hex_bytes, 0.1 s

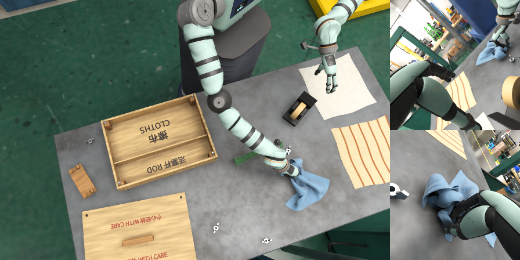R 396 1228 212, 0 100 0, 91 0 -41, 0, tips 12 34 105, 18 49 104, 3 41 105. L 509 1029 533, 8 96 -26, -29 27 92, 81, tips 13 10 103, 18 -88 105, 4 -90 106. Base. Camera 2091, 1 95 31, 100 -1 0

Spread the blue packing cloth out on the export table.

8037FE7F4800800800FFF800800800800800800800800800800800800800800800000800800800800800800800800800800800800
